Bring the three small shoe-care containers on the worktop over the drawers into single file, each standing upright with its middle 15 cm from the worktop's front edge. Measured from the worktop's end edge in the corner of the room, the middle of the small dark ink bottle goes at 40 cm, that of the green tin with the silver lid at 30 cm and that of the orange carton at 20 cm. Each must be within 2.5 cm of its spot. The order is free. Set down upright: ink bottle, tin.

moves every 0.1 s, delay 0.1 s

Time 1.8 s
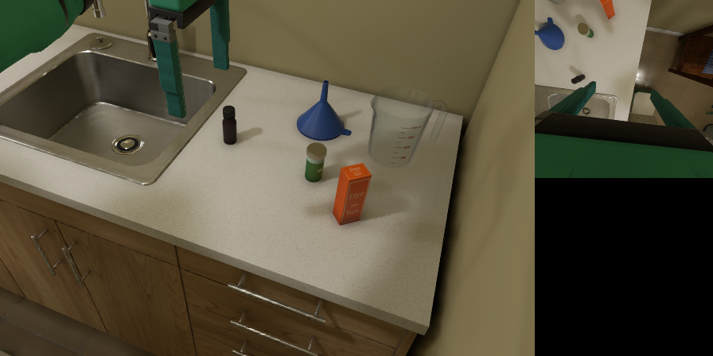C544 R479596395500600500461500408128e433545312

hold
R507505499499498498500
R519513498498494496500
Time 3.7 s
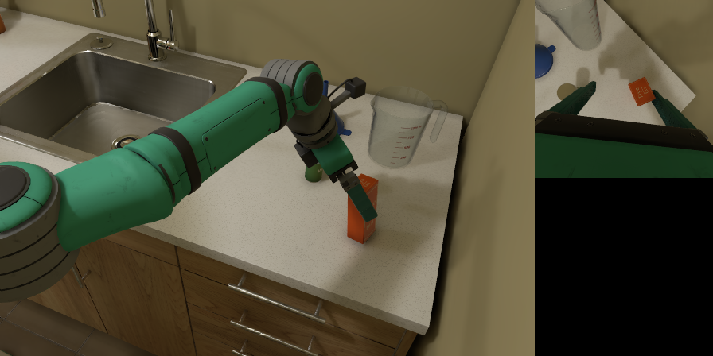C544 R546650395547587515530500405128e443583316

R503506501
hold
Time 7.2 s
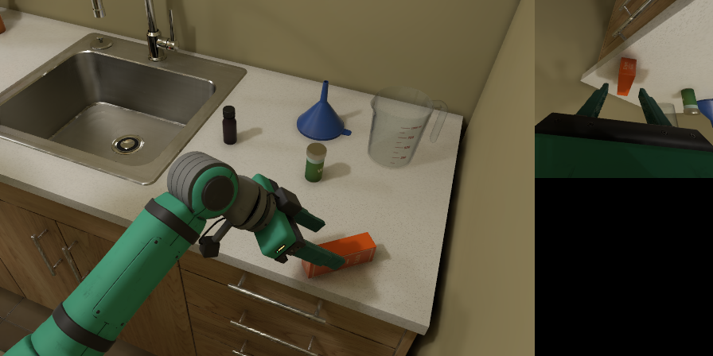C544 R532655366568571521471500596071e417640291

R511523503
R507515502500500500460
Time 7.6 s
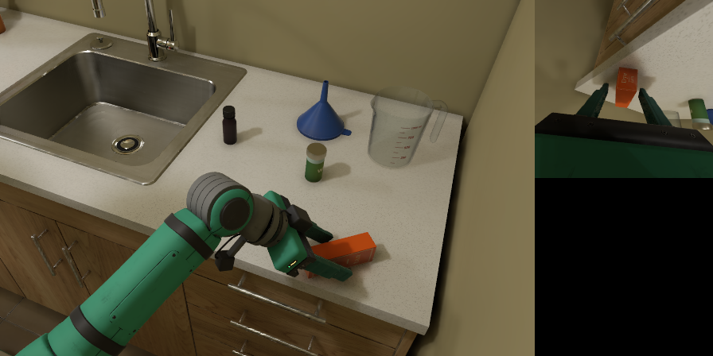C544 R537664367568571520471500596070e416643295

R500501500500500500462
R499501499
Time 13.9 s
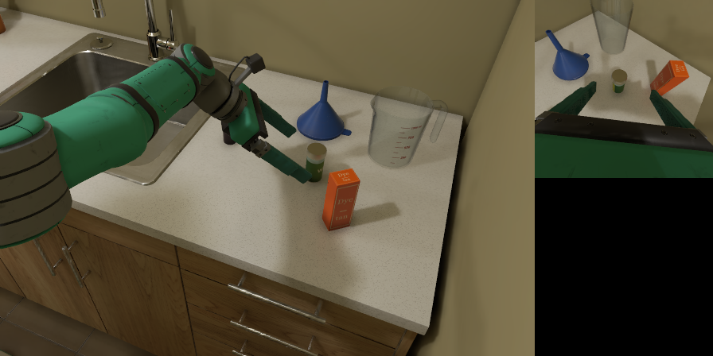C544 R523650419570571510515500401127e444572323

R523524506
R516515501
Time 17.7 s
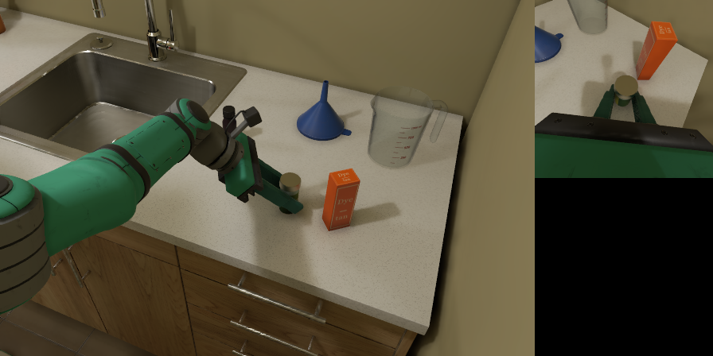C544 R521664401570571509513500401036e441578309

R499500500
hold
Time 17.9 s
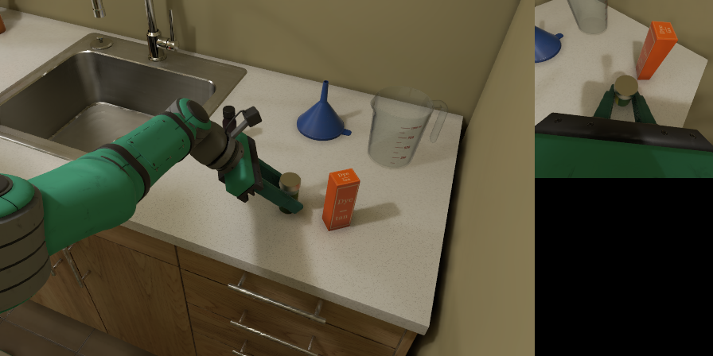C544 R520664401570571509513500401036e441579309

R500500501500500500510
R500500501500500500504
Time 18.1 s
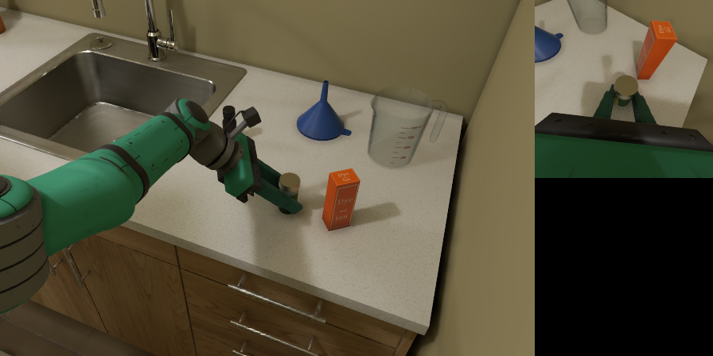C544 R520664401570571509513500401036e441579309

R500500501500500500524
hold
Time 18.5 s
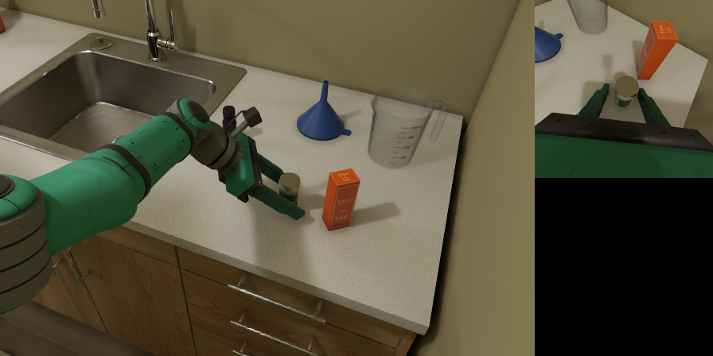C544 R520664402570571509513500401067e441579310

R501500498
hold
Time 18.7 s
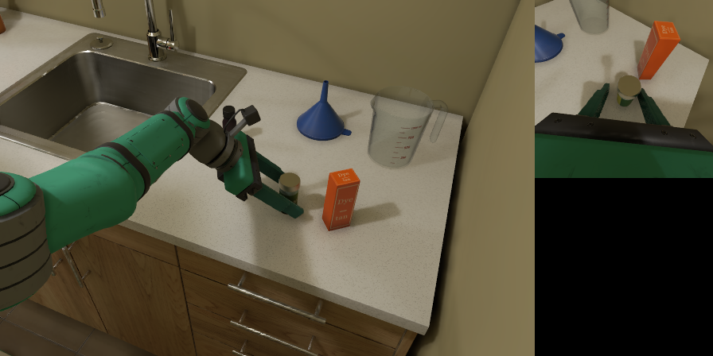C544 R520664402570571509513500401067e441579310

hold
hold
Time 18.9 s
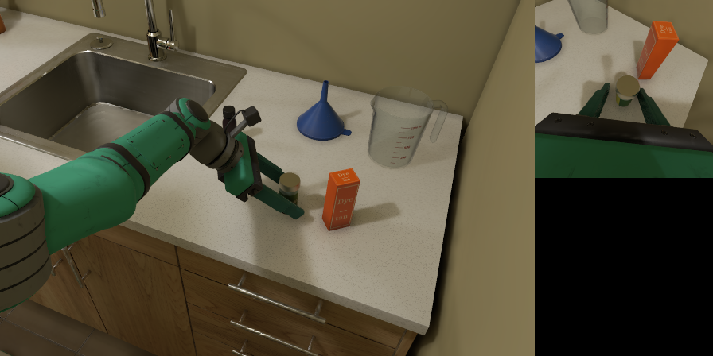C544 R520664401570571509513500401067e441579309

R492491498
R482481497
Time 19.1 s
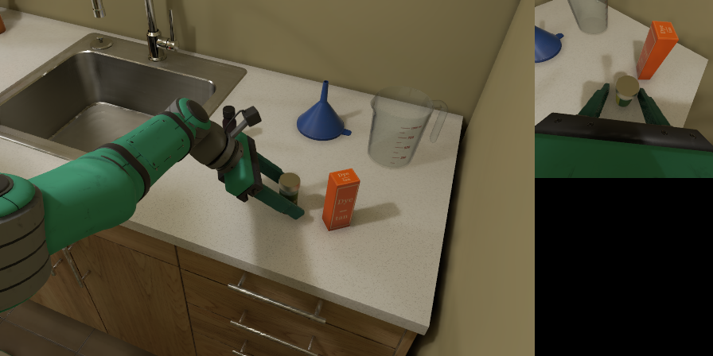C544 R520664401570571509512500401067e441579309

R472471498
R467466500500500501513e493476490
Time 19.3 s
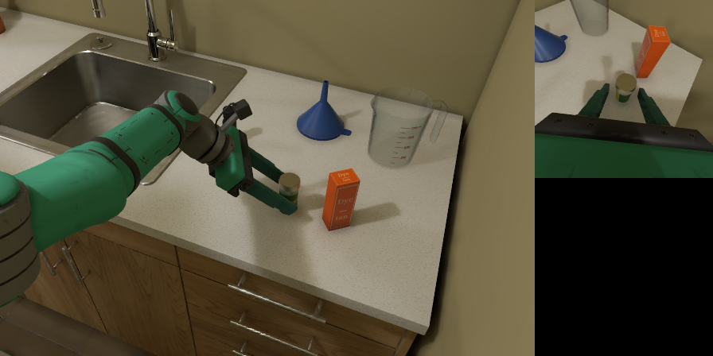C544 R515658400570571509513500401067e440575307

R467461506e494473496
R470461515499500502511e497472507
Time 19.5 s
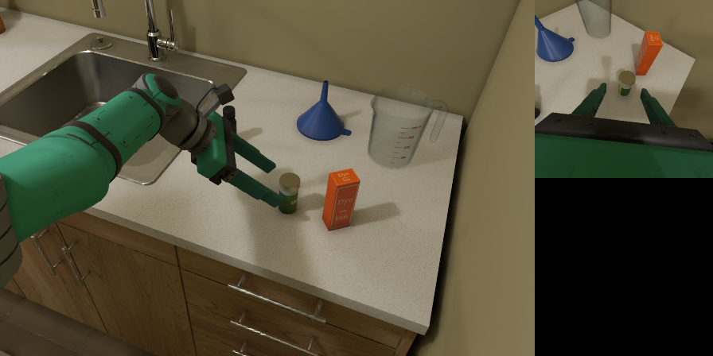C544 R508650401570571509513500401080e438570305

R473466527
R474474537500500502512
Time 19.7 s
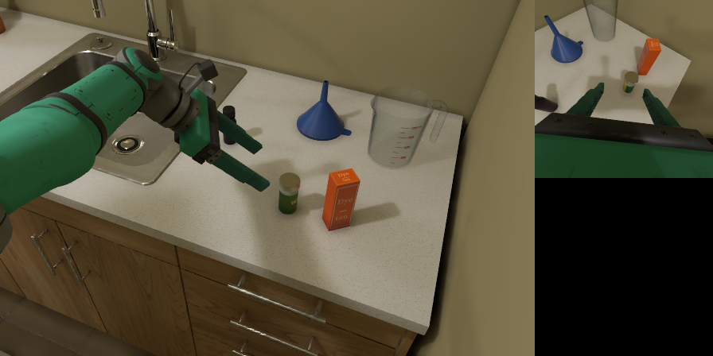C544 R501642405569572509513500401091e437564306

R474483544500500502500
R473491546500500502511
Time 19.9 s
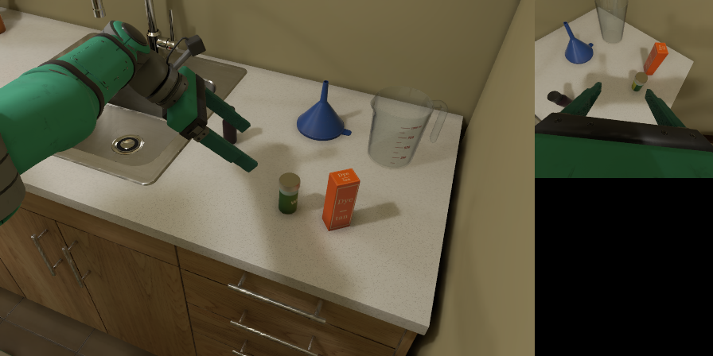C544 R494636416568573509513500401103e440559316

R472497547500500502500
R472501547500500502512
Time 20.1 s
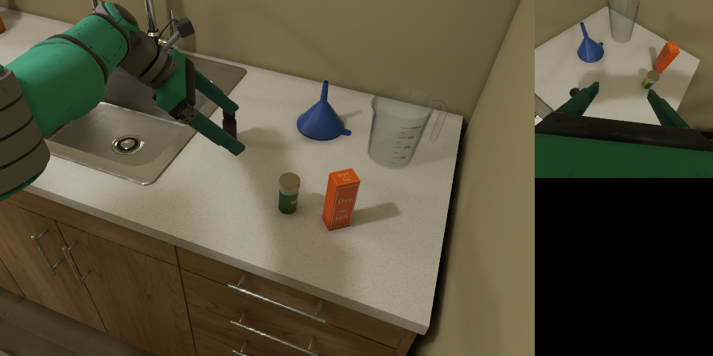C544 R490636424567573509513500401114e441559321

R472505547499500502500
R474510545
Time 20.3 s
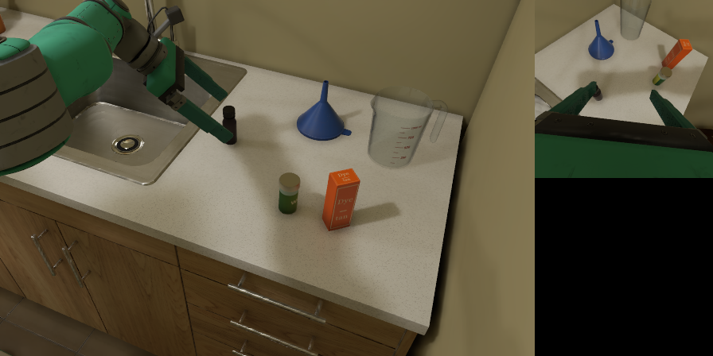C544 R483636434566575509513500401126e443559331

R482521540500500502500
R493533533
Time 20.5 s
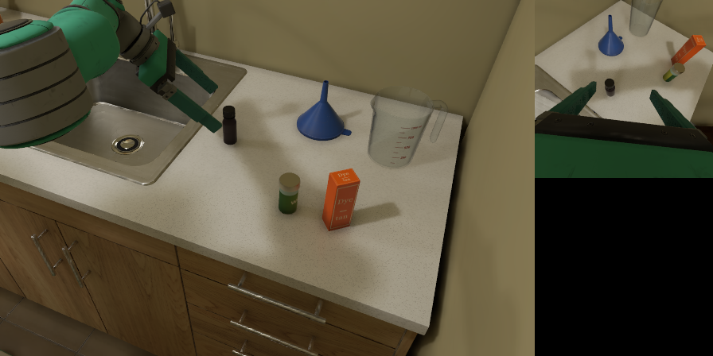C544 R478639444565575508513500401126e444560343

R510540522500500501500
R523540512500500501500
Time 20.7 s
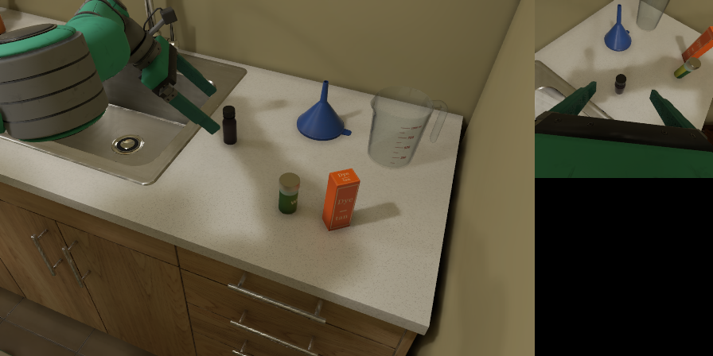C544 R478647450564576508512500401126e445565351

R526533505
R521525502
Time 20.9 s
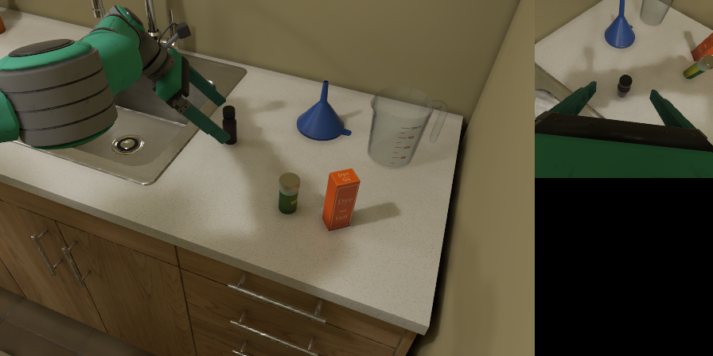C544 R484656452564577507512499401126e446571354

R513516501
R507508501
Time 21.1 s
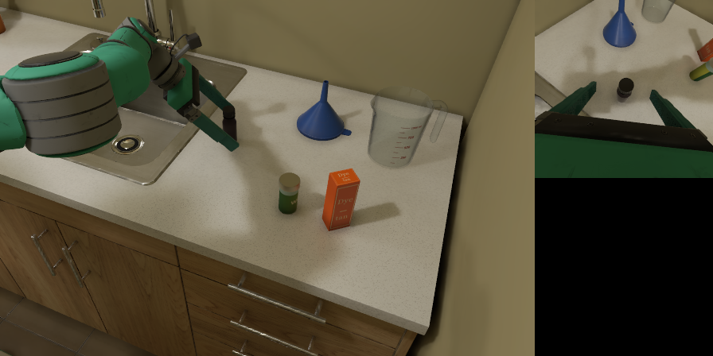C544 R488660452564577507512499401126e446575355

R503502500
hold
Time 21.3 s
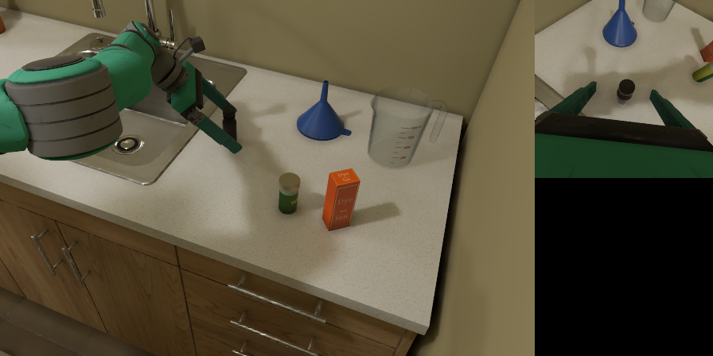C544 R489662453564577508512500401126e446577356

hold
hold
R504503500500500500460
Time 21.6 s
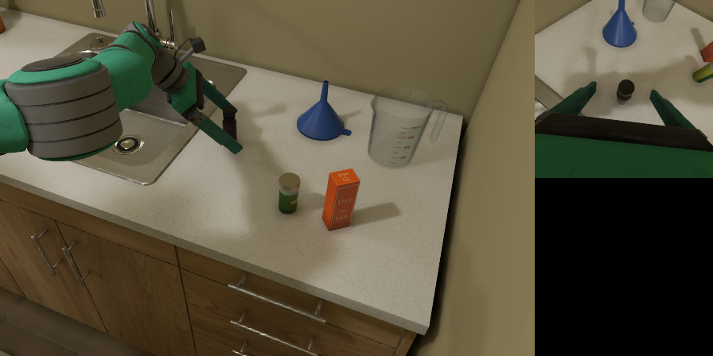C544 R489662453564577508512500401126e446577355

R507506500500500500460
R505505500500500500460
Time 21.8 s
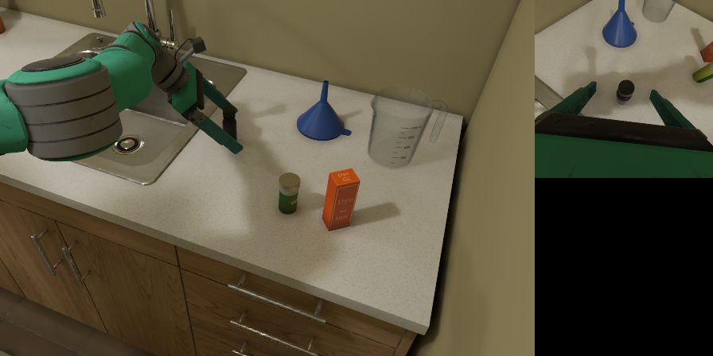C544 R490662453564577508512500401112e446578355

R501502500500499500460
R500500500500500500460
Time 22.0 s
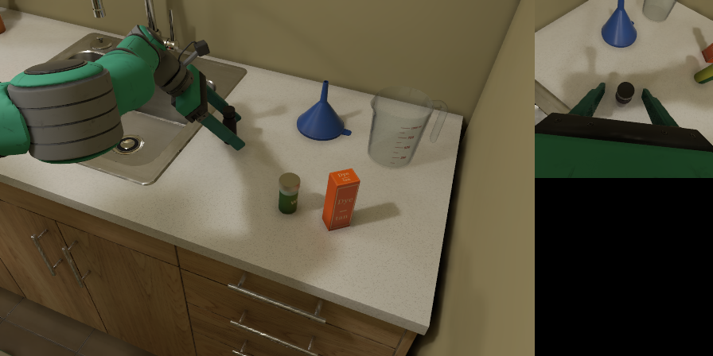C544 R491663453564577508512500401086e446578356

R500500500500500500460
R500500500500500500460
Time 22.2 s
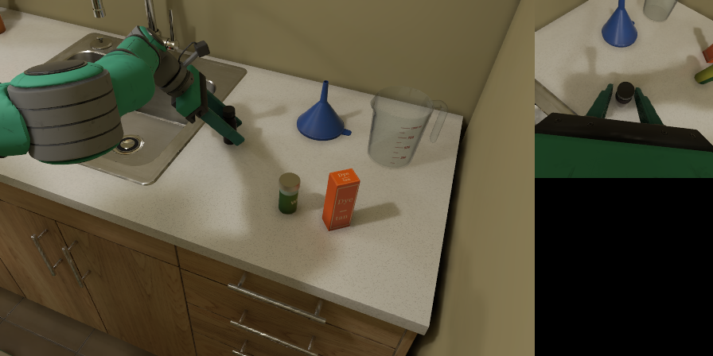C544 R491663453564577508512500401046e446578355

R500500499500500500490
R500500500500500500490
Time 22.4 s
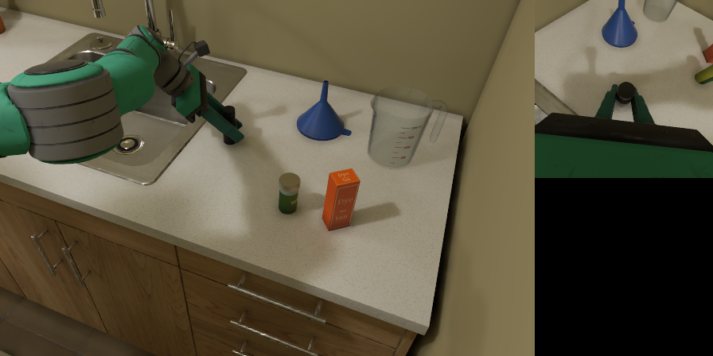C544 R491663453564577508512500401031e446578355

R500500500500500500490
hold
R500498499e500503498
R501492498
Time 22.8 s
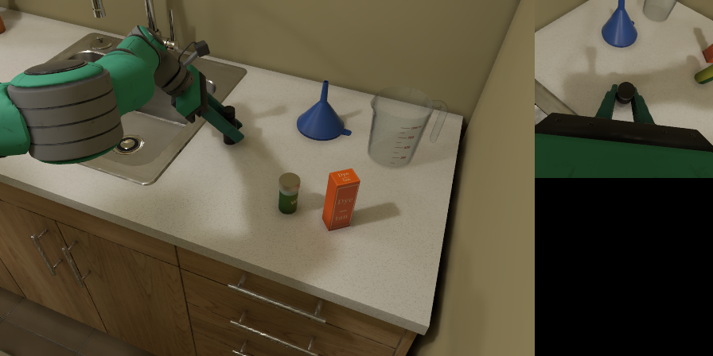C544 R490663453564577508512500401031e446578355

R502485494
R503482482
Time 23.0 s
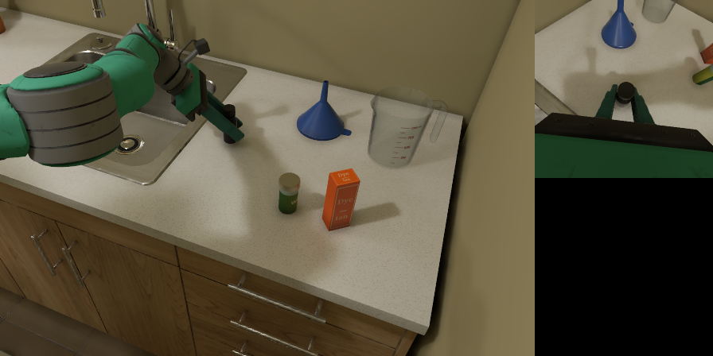C544 R491661452564577508512500401031e447578354

R506484469
R508490459
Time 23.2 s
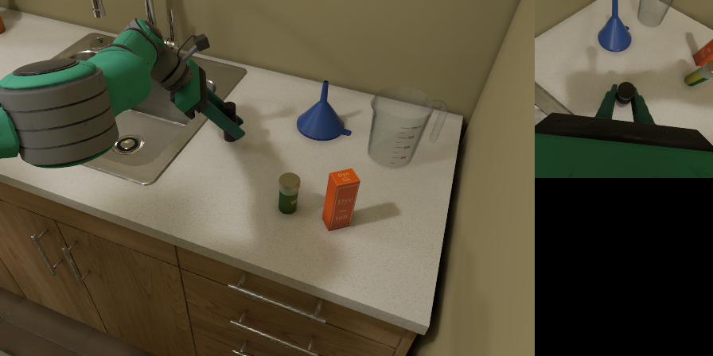C544 R492657447564576508512500401031e447575351

R509496454
R510500451
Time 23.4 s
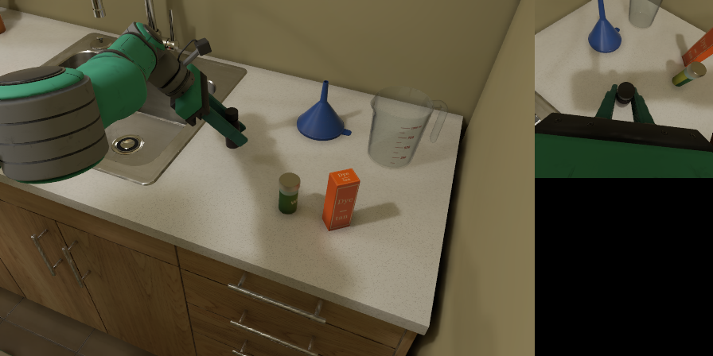C544 R493655438564576508513500401031e446572342

R510501452
R509504453
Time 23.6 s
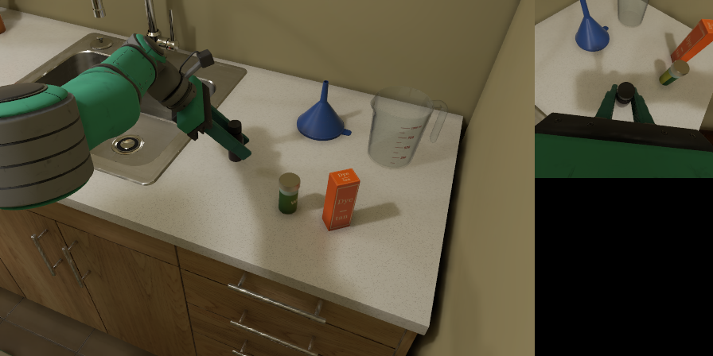C544 R495656427564576508513500401031e445571332

R508508458
R506513471
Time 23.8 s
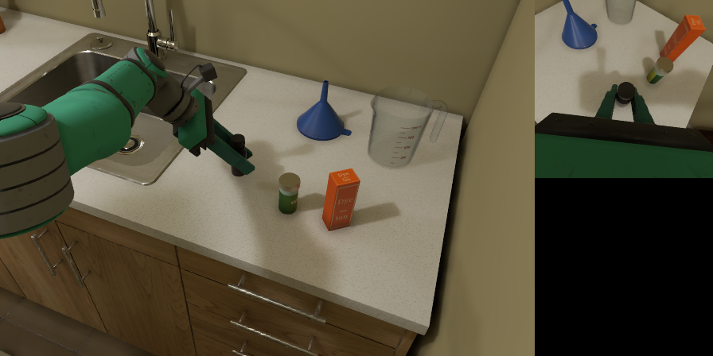C544 R497657417564577508513500401031e444570323

R503516484500500500508
R501514494
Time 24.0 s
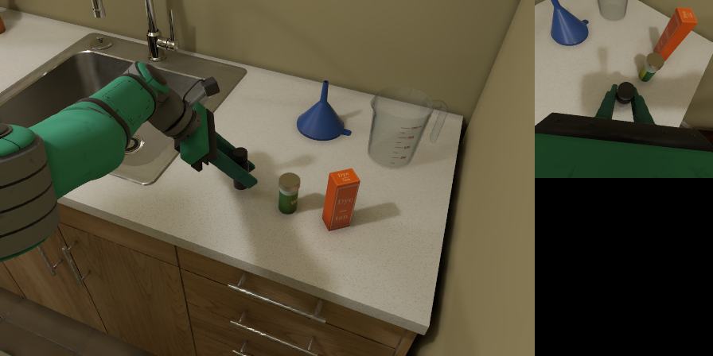C544 R498660412564577508513500401031e442571317

R500509498
R500505500
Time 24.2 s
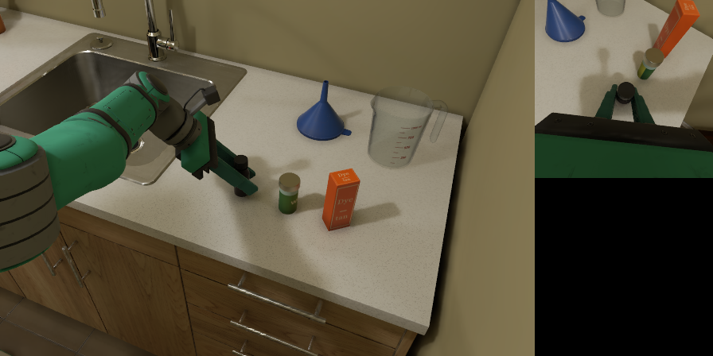C544 R498663411564576508513500401032e442573316

hold
hold
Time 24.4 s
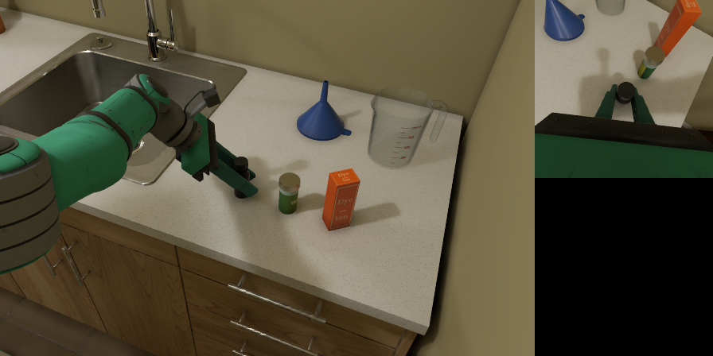C544 R498663411564576508513500401032e442573316

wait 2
R500501500500500500510
R500501500500500500504
hold
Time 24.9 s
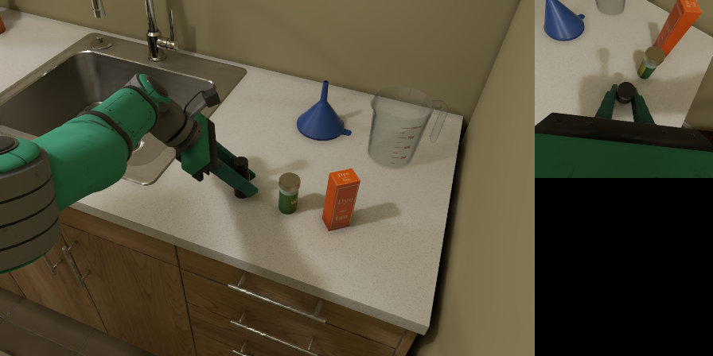C544 R498664411564576508513500401042e442573316

hold
R500499500500500500528
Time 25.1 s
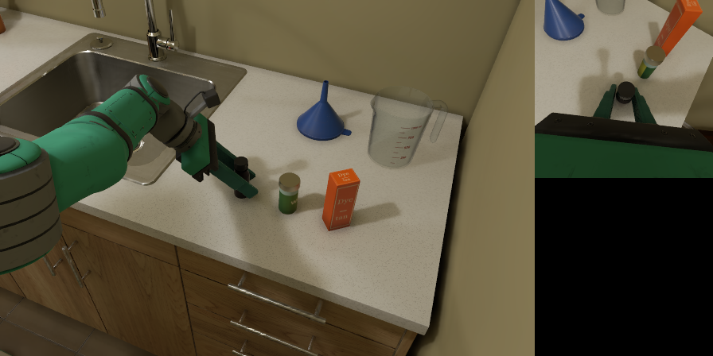C544 R498664411564576508513500401036e442573316

hold
hold
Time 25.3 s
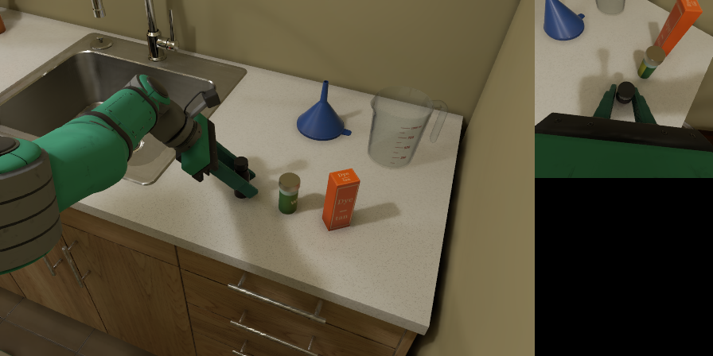C544 R498664411564576508513500401037e442573316

hold
hold
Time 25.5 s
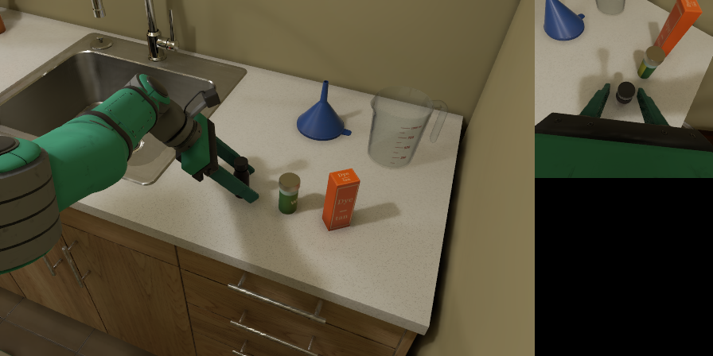C544 R498664411564576508513500401064e442573316

hold
R492490499
R483479498
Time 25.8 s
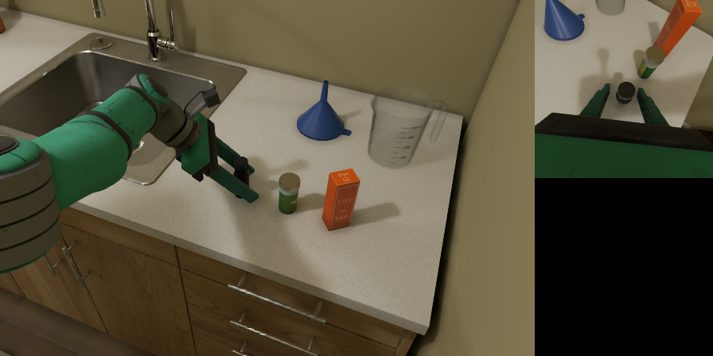C544 R498663411564577508513500401064e442573316

R474468497
R469462496
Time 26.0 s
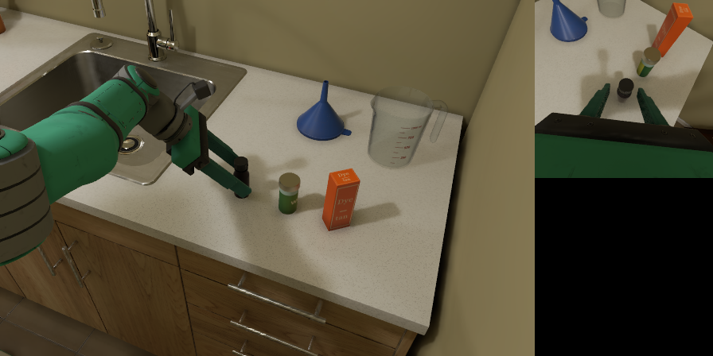C544 R493657410564576508513500401064e442570314

R466459495e491472490
R467460495
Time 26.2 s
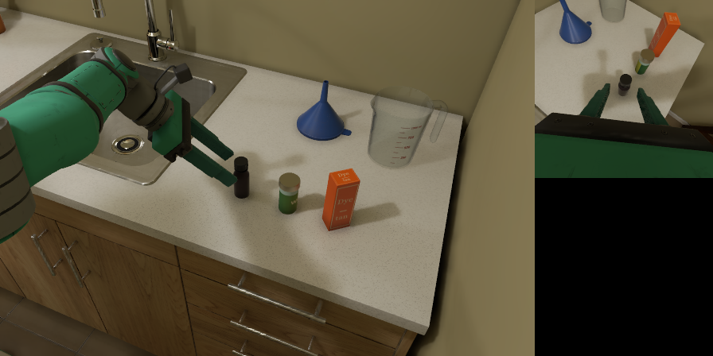C544 R484646409564576508513500401064e439561311

R473467496
R480476497
